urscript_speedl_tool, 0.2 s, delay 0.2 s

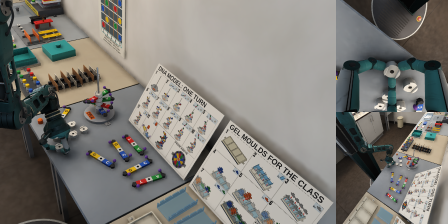R -358 1014 1016, 0 100 0, -68 0 73, 30, tips 0 -24 137, 20 12 137, -20 12 137. Base. Camera 1016, 5 61 79, 100 -8 0

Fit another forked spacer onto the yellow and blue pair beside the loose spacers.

speedl(in_tool([0.000, 0.000, -0.002, 0.00, 0.00, 0.00]), a=5)
rq_move(232)
set_thumb([0.000, 0.016, -0.007])
set_index([-0.017, -0.013, -0.014])
set_middle([0.017, -0.014, -0.014])
set_base([0.000, 0.000, 0.00])
